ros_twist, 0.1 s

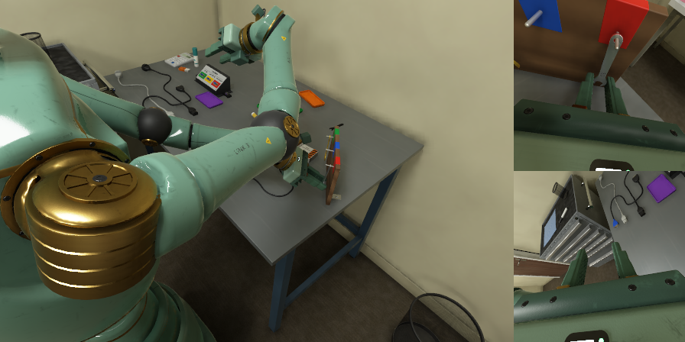R 528 170 347, -16 86 -49, 82 -17 -55, 40. L 602 -184 58, 48 -68 -55, -82 -57 0, 19. Base. Camera 46 -457 660, 52 50 -69, 70 -71 1

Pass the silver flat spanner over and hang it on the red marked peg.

right_twist: {linear: {x: 0.000, y: 0.000, z: 0.000}, angular: {x: 0.00, y: 0.00, z: 0.00}}
right_gripper: {position: 0.040}
left_twist: {linear: {x: -0.004, y: 0.001, z: -0.005}, angular: {x: 0.00, y: 0.00, z: 0.00}}
left_gripper: {position: 0.037}
cmd_vel: {linear: {x: 0.000, y: 0.000}, angular: {z: 0.00}}
